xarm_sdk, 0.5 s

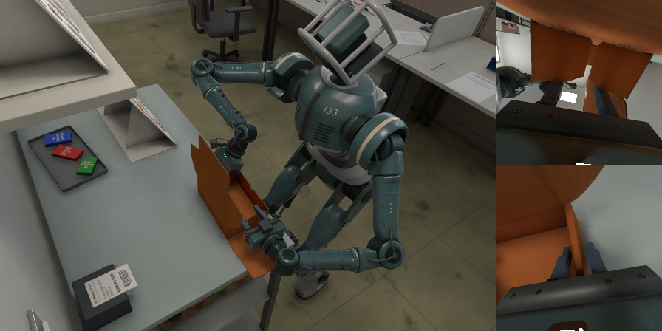R 419 -120 40, 54 -4 -84, -8 -100 -1, 30. L 422 88 77, -6 -100 -7, 100 -6 -1, 55. Base. Camera 877 647 983, -44 -57 -70, -82 56 7
right.set_servo_cartesian([419.0, -119.8, 39.5, -179.3, -32.9, -5.2])
right.set_gripper_position(230)
left.set_servo_cartesian([422.2, 88.1, 77.4, -174.3, 85.9, 92.4])
left.set_gripper_position(422)
base.move(0.0, 0.0, 0.0)

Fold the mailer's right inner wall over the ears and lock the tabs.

right.set_servo_cartesian([420.0, -121.3, 36.0, -179.8, -32.5, -5.0])
right.set_gripper_position(68)
left.set_servo_cartesian([421.6, 88.2, 61.7, -184.5, 84.5, 82.2])
base.move(0.1, 0.0, 0.0)
